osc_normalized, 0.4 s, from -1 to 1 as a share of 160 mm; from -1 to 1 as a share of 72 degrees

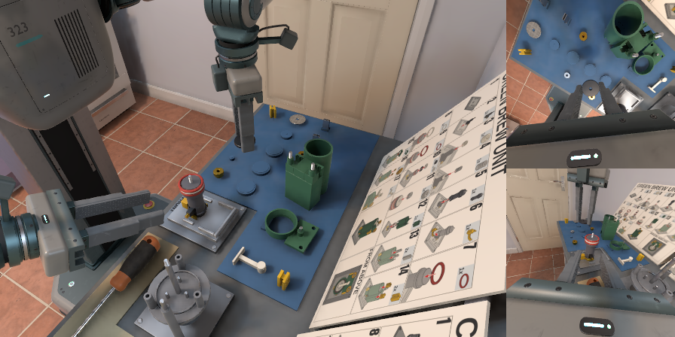R 452 -153 86, 39 85 -35, 91 -42 0, 46. L 509 68 96, 0 1 -100, 70 -72 0, 41. Camera 808 -386 538, -38 61 -70, 87 49 -4

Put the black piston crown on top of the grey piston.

[-0.001, -0.003, 0.000, 0.000, 0.000, 0.000, 0.29, -0.076, -0.513, 0.155, 0.000, 0.000, 0.000, 0.52]
